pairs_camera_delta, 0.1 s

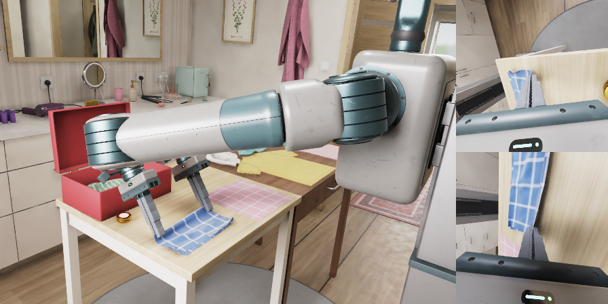R -66 179 1141, 41 91 -8, -69 37 62, 2. L -190 222 978, 41 91 -7, -69 36 62, 2. Base. Camera 534, 7 -95 -30

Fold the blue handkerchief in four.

R: position x=-14 y=-2 z=+11 rotation rx=+0.3 ry=-0.1 rz=+0.2 grip=-2 | L: position x=-14 y=-3 z=+10 rotation rx=+0.1 ry=+0.0 rz=+0.3 grip=+2 | base forward=+0 left=+0 turn_left=+0.0
